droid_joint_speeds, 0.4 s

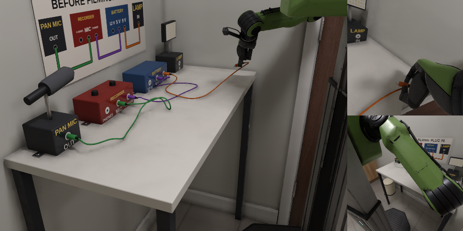R joints -43 49 141 -112 130, 192 -395 70, 7 -8 -99, -15 -99 7, 2, tips 18 34 106, 19 57 108, 7 45 64, -10 43 56. Torso joints 788. Base. Camera 309 875 419, 11 -91 -41, -99 -11 -2

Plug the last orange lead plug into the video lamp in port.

[0.00, 0.01, 0.00, 0.01, -0.01, 1.00, 0.000, 0.000, 0.000, 0.000, 0.000, 0.000, 0.000, 0.000, 0.000, 0.000, 0.000, 0.000, 0.000, 0.008, 0.000, -0.066]
